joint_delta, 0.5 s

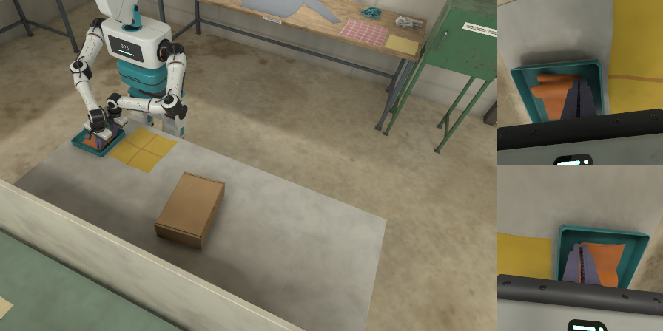R joints 77 -15 -96 41 -103 93 56, 502 25 28, -4 -28 -96, 3 -96 28, 4. L joints 72 31 -94 109 -109 67 -98, 395 22 28, 5 -27 -96, -3 96 -28, 2. Torso joints 403. Base. Camera 1294 1176 1327, -61 -23 -75, -43 90 7

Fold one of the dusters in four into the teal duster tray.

R499507503512501493506514 L503498497502496508505516 B500500500
